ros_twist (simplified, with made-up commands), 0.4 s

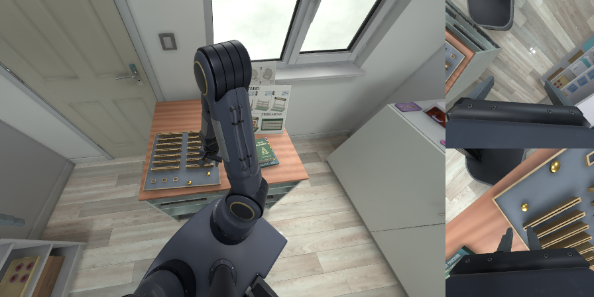R 311 -282 80, -1 -1 -100, 92 38 -1, 30. L 471 358 301, 0 0 -100, 0 100 0, 110. Base. Head -46 56. Camera 22 -51 756, 39 -40 -83, -72 -69 0

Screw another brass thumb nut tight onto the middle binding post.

right_twist: {linear: {x: 0.053, y: 0.230, z: -0.027}, angular: {x: 0.00, y: 0.00, z: 0.72}}
right_gripper: {position: 0.030}
left_twist: {linear: {x: 0.000, y: 0.001, z: 0.000}, angular: {x: 0.00, y: 0.00, z: 0.00}}
left_gripper: {position: 0.110}
cmd_vel: {linear: {x: 0.000, y: 0.000}, angular: {z: 0.000}}
head: {pan: 0.00, tilt: 0.00}
